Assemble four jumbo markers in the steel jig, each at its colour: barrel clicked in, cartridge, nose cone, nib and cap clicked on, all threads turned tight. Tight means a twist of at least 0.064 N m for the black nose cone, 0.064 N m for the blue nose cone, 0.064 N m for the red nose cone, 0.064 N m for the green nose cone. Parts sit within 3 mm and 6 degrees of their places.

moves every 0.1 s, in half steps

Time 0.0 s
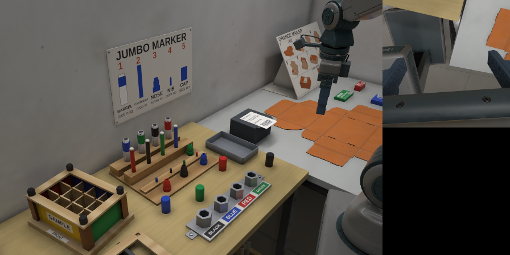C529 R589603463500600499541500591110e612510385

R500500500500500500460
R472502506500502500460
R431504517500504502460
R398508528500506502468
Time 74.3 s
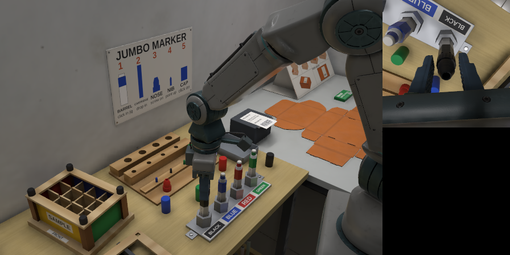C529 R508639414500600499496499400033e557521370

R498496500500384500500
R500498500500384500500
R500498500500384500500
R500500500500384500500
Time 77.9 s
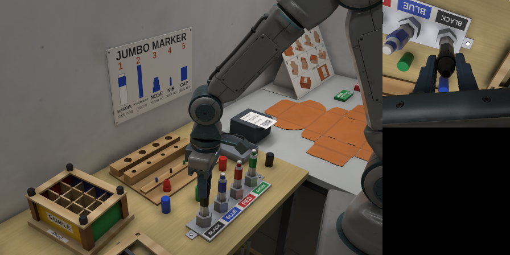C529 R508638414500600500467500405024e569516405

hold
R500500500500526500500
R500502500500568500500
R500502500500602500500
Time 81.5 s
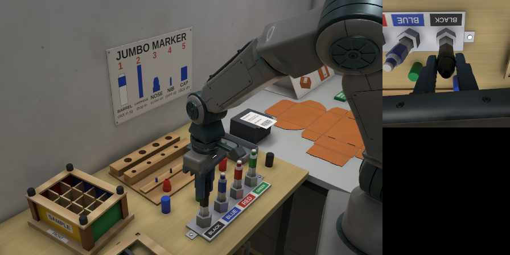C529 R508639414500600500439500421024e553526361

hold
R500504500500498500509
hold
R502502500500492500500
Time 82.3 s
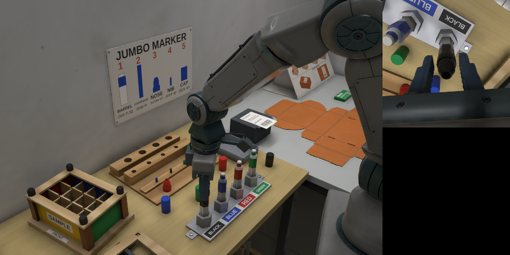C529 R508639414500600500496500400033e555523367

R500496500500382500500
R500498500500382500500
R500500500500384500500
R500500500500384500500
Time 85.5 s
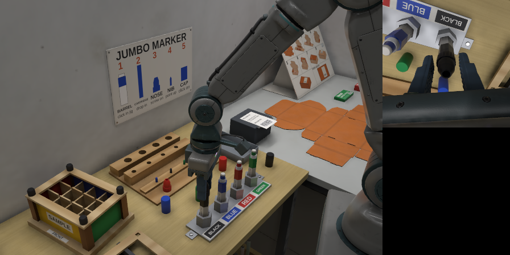C529 R508639414500600499467499405033e568516404

R500500500500500500488
hold
hold
hold
R500500500500508500500
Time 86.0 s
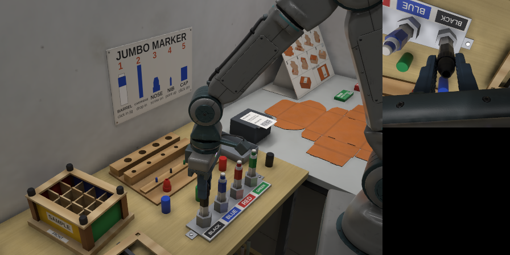C529 R508639414500600499467499405024e568516404

R500500500500544500500
R500502500500586500500
R500502500500608500500
R502504500500612500500
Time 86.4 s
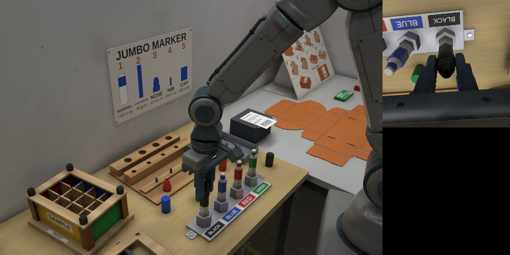C529 R508639414500600500427500432024e567516402

R500504500500612500500
R500504500498612498500
R500504500498612498500
R500504500500612500500
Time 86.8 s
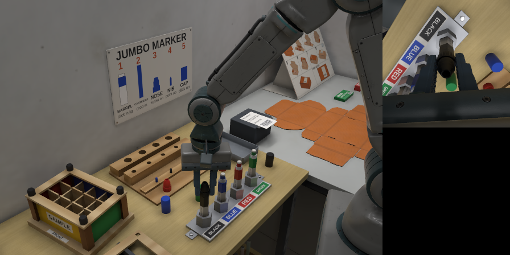C529 R508639414500600499400500504024e566516399

R500504498500614500500
R500504498500614500500
R500504500500612500500
R500504500500612500500e490502477
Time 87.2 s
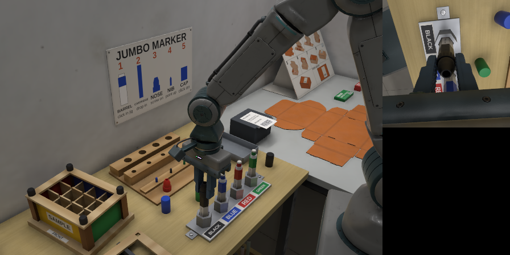C529 R508639414500600500426500568024e565516395

R500504500498612500500
R500504500498612500500
R500504500498612500500
R500504500500614498500
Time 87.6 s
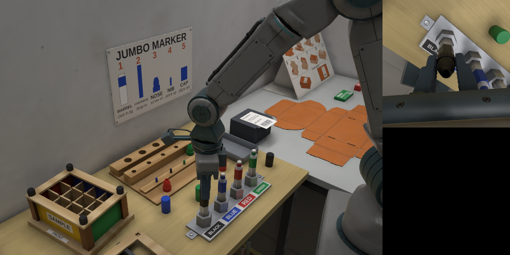C529 R508639414500600500496500600024e564516391

R500504500500614498500
R500504500500612500500
R500504500500612500500
R500504500498612500500e488506473
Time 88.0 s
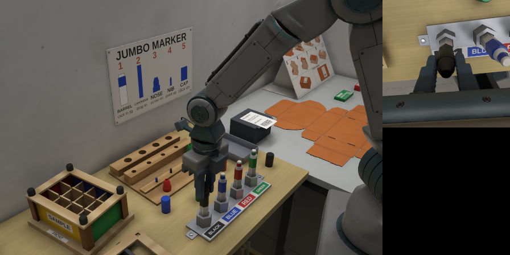C529 R508639414500600500575500566024e563517387

R500504500498612500500
R500504500500612500500
R500504502500614500500
R500504502500614500500
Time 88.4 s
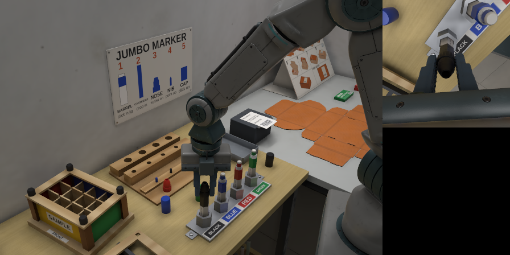C529 R508639414500600500600500492024e561518381

R500504500498612500500
R500504500500612500500
R500504500500612500500
R500504500500612500500
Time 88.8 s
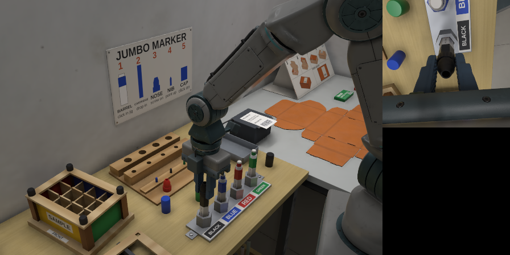C529 R508639414500600500564500423024e558520375

R500504500500612500500e481518457
R502504500500614498500
R500504500500614500500
R500502500500606500500
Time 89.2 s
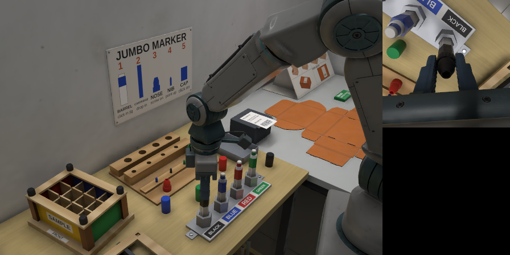C529 R508639414500600500491500400024e555523367

R500502500500570500500
R500502500
hold
hold
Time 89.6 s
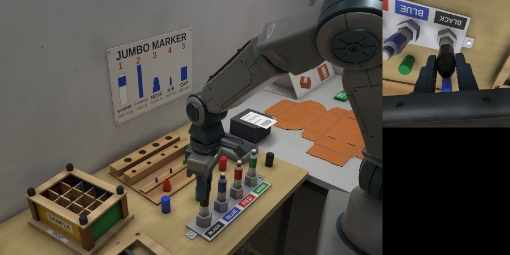C529 R508639414500600500461500408024e553525363

R502502500500500500515
hold
hold
hold
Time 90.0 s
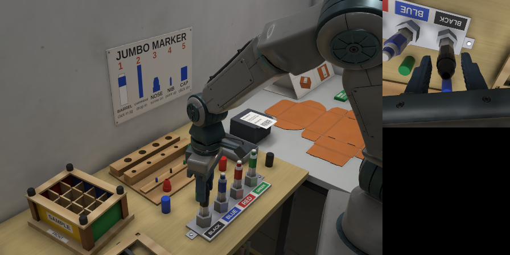C529 R508640414500600500461500408039e553525363

R500482500
R500448500
R501422510500480500500
R500414526500448500500
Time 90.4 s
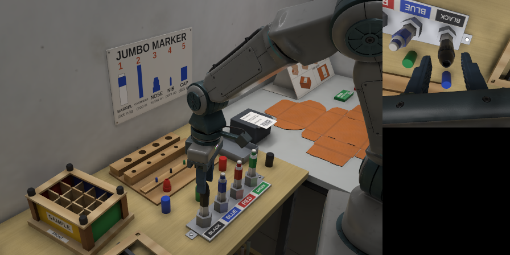C529 R508631414500600500465500406039e559521364

R500434552500418500500
R500468578500404500500
R501502594500398500500
R502522598500396500500
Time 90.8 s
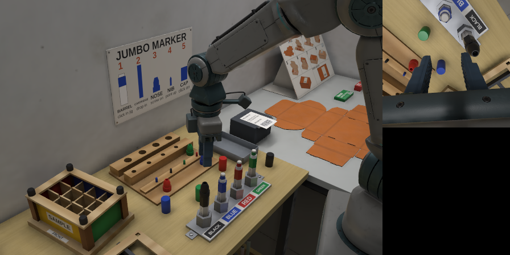C529 R509623428500600499527500404039e562518377

R504534596500394500500
R501540592500394500500
R501544592500396500500
R501546590500396500500
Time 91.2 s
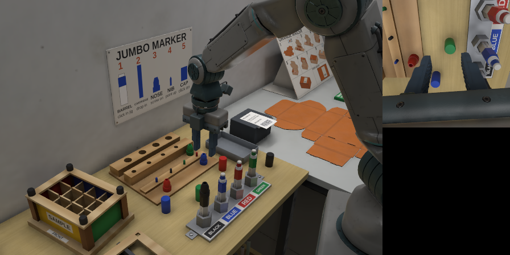C529 R509631447500600499585499447039e553522391

R503550588500394502500
R503552586500394502500
R503554586502396502500e472536578
R503556584502396500500
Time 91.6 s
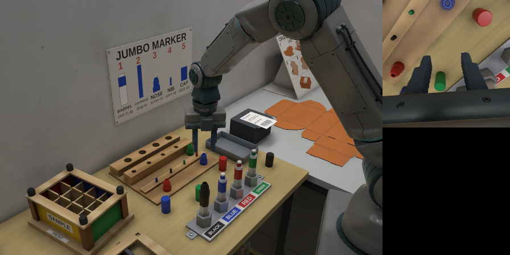C529 R510641465500600499598500518039e547528408

R502558576502400500500
R501556566500408500500
R502542546500434502500
R502520522500468500500
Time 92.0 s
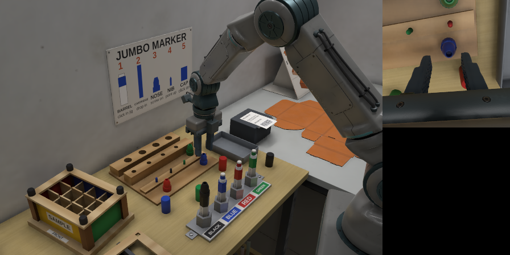C529 R510652479501600499570500572039e545536423

R500504504502490500500
R500498500
hold
hold
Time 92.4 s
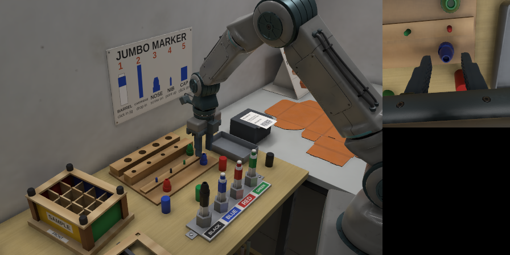C529 R510653480501600500566500575039e545536423

hold
R500518498
R500536498
R500548498
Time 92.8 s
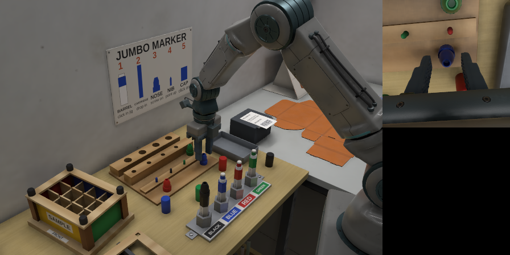C529 R510657479501600500566499575039e544538424

R500544500
R502530500
R500514500500502502461
R500504500
